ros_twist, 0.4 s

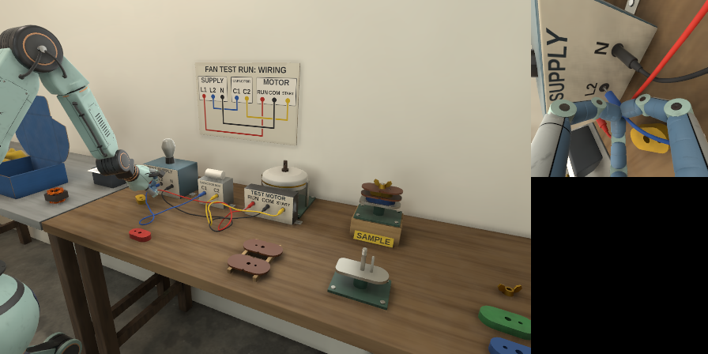R 519 7 51, 76 20 -62, -65 15 -74, 2, tips 0 -6 129, 9 4 133, -10 4 133. Base. Camera -282 -855 489, 85 41 -34, 44 -90 1

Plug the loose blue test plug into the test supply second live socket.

twist: {linear: {x: 0.013, y: -0.002, z: 0.004}, angular: {x: 0.00, y: 0.00, z: 0.00}}
gripper: {position: 0.000}
thumb: {thumb_x: 0.000, thumb_y: -0.003, thumb_z: 0.002}
index: {index_x: 0.002, index_y: 0.001, index_z: 0.003}
middle: {middle_x: 0.000, middle_y: 0.001, middle_z: 0.003}
cmd_vel: {linear: {x: 0.000, y: 0.000}, angular: {z: 0.000}}
